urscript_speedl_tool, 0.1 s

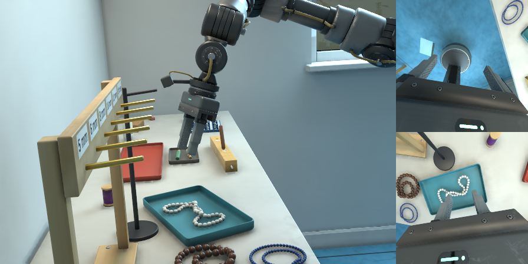R -41 291 1047, -32 94 -14, -41 0 91, 46. L 412 131 788, 0 100 0, -74 0 67, 110. Camera 443, -1 24 97, 100 6 0

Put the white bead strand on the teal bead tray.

speedl(in_tool([0.003, 0.001, -0.003, 0.00, 0.00, 0.00]), a=5) # right
rq_move(148) # right
speedl(in_tool([0.000, 0.000, 0.000, 0.00, 0.00, 0.00]), a=5) # left
rq_move(0) # left
